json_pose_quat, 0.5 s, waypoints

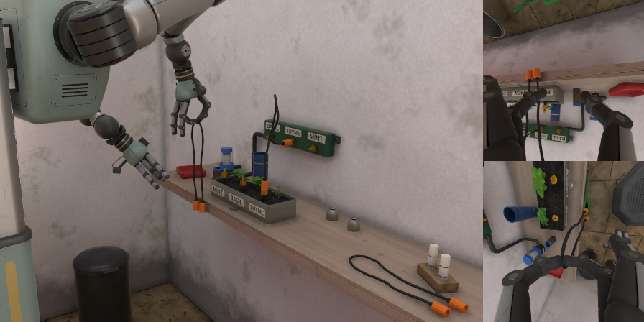R 540 85 1083, 27 -3 -96, -96 5 -27, 0, tips 0 -11 130, 23 78 145, 0 6 132, -23 78 145. L 458 190 901, 62 -31 -72, 45 89 1, 53, tips 0 36 145, 23 -101 131, 0 -35 146, -23 -101 131. Base. Camera -379 -1124 1349, 66 71 -25, 74 -68 1
{"right": {"position": [0.540, 0.085, 1.083], "rotation": [0.090, -0.683, 0.718, -0.104], "gripper": 0.000, "thumb": [0.000, -0.011, 0.130], "index": [0.023, 0.078, 0.145], "middle": [0.000, 0.006, 0.132], "ring": [-0.023, 0.078, 0.145]}, "left": {"position": [0.458, 0.190, 0.901], "rotation": [0.363, 0.217, 0.902, -0.085], "gripper": 0.053, "thumb": [0.000, 0.036, 0.145], "index": [0.023, -0.101, 0.131], "middle": [0.000, -0.035, 0.146], "ring": [-0.023, -0.101, 0.131]}, "base": [0.000, 0.000, 0.000]}

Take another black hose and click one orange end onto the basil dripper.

{"right": {"position": [0.560, 0.080, 1.082], "rotation": [0.092, -0.682, 0.718, -0.105], "thumb": [0.000, -0.004, 0.126], "middle": [0.000, -0.006, 0.125], "ring": [-0.023, 0.079, 0.145]}, "left": {"position": [0.467, 0.081, 0.871], "rotation": [0.396, 0.154, 0.903, -0.067], "gripper": 0.054, "index": [0.023, -0.103, 0.129], "ring": [-0.023, -0.103, 0.130]}}
